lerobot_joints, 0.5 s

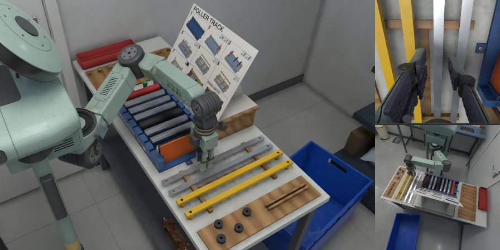R joints -39 107 76 121 68 93 -85, 578 -162 113, 0 0 -100, -1 100 0, 30. Torso joints 618. Base. Camera 86 -857 1076, 38 62 -68, 86 -52 1
{"j1.pos": -39.5, "j2.pos": 106.5, "j3.pos": 75.8, "j4.pos": 121.3, "j5.pos": 68.3, "j6.pos": 93.2, "j7.pos": -85.1, "grip.pos": 25, "t1.pos": 618.1, "forward.pos": 0.0, "left.pos": 0.0, "turn_left.pos": 0.0}

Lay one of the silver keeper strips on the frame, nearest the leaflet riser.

{"j1.pos": -42.3, "j2.pos": 101.8, "j3.pos": 83.0, "j4.pos": 112.9, "j5.pos": 76.4, "j6.pos": 91.6, "j7.pos": -71.7, "grip.pos": 25, "t1.pos": 618.1, "forward.pos": 0.1, "left.pos": 0.2, "turn_left.pos": 0.0}
